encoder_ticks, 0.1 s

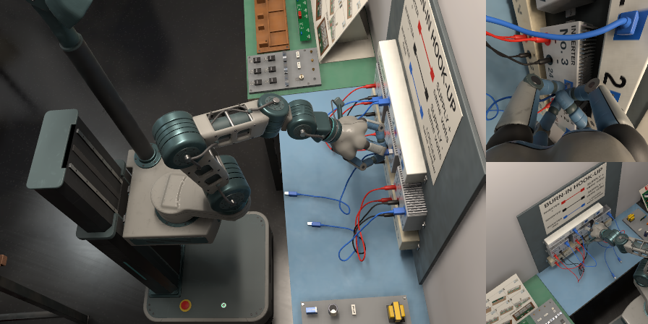R joints 9 -35 -18 135 19 15 56, 632 51 256, 77 2 -64, 47 -69 54, 0, tips 0 -19 154, 3 0 147, 0 -13 134, -19 0 155. Torso joints 527. Base. Camera 469 -579 1377, -15 48 -87, 99 3 -16
2153,1650,1838,3585,2266,2222,2684,0,0,-19,154,3,0,147,0,-13,134,-19,0,155,527,0,0,2048

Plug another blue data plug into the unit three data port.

2153,1653,1847,3576,2265,2226,2684,0,1,3,140,-14,0,132,0,-8,140,15,-7,130,527,0,0,2048
